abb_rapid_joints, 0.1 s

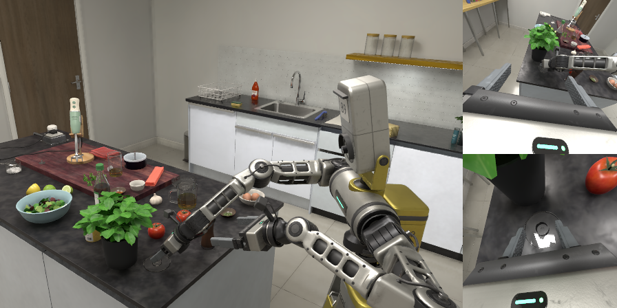R joints 93 -2 -124 47 -110 55 85, 688 -64 49, 64 -21 -74, -31 -95 0, 60. L joints 138 79 -123 134 -111 31 40, 455 182 305, 78 -53 -34, -56 -83 0, 110. Torso joints 473. Base. Camera 472 1001 831, -2 -93 -36, -100 1 3
T_ROB_R: MoveAbsJ [92.7,-2.2,-123.8,47.4,-110.0,54.6,85.0], vmax, fine, tool0;
T_ROB_R: g_MoveTo 60.0;
T_ROB_L: MoveAbsJ [138.1,79.0,-123.1,134.5,-111.2,30.9,40.1], vmax, fine, tool0;
T_ROB_L: g_MoveTo 110.0;
Set_torso [472.6];
Set_base [0.0,0.0,0.0];

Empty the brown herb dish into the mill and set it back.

T_ROB_R: MoveAbsJ [92.0,-2.4,-124.0,46.3,-110.3,53.9,84.8], vmax, fine, tool0;
Set_base [-0.2,0.0,0.0];
